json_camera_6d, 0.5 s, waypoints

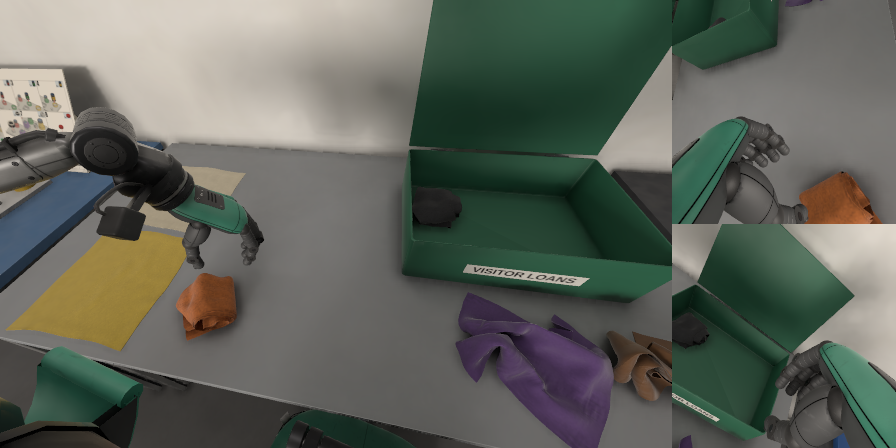R 413 -73 190, 6 60 80, 17 -79 58, 32, tips 15 23 124, 21 70 126, 4 70 125, -12 71 122, -27 73 109. L -186 58 423, -25 73 64, -89 8 -44, 58, tips 15 -10 124, 21 -83 125, 4 -83 126, -13 -84 121, -27 -86 109. Base. Head 19 40. Camera 480, -5 -67 -74
{"right": {"position": [0.413, -0.073, 0.190], "rotation": [-0.984, -0.095, 0.149, 0.165, -0.794, 0.585], "gripper": 0.032, "thumb": [0.015, 0.023, 0.124], "index": [0.021, 0.070, 0.126], "middle": [0.004, 0.070, 0.125], "ring": [-0.012, 0.071, 0.122], "little": [-0.027, 0.073, 0.109]}, "left": {"position": [-0.186, 0.058, 0.423], "rotation": [0.372, 0.680, -0.632, -0.893, 0.078, -0.443], "gripper": 0.058, "thumb": [0.015, -0.010, 0.124], "index": [0.021, -0.083, 0.125], "middle": [0.004, -0.083, 0.126], "ring": [-0.013, -0.084, 0.121], "little": [-0.027, -0.086, 0.109]}, "base": [0.000, 0.000, 0.000], "head": [0.331, 0.700]}

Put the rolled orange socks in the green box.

{"right": {"position": [0.414, -0.073, 0.190], "rotation": [-0.984, -0.095, 0.150, 0.165, -0.794, 0.585], "gripper": 0.031, "thumb": [0.015, 0.023, 0.124], "index": [0.021, 0.069, 0.126], "middle": [0.004, 0.070, 0.125], "ring": [-0.012, 0.071, 0.122], "little": [-0.027, 0.073, 0.109]}, "left": {"position": [-0.208, 0.106, 0.450], "rotation": [0.307, 0.694, -0.651, -0.913, 0.021, -0.408], "gripper": 0.059, "thumb": [0.015, -0.010, 0.124], "index": [0.021, -0.084, 0.125], "middle": [0.004, -0.083, 0.126], "ring": [-0.013, -0.085, 0.121], "little": [-0.027, -0.086, 0.109]}, "base": [0.000, 0.000, 0.000], "head": [0.330, 0.700]}
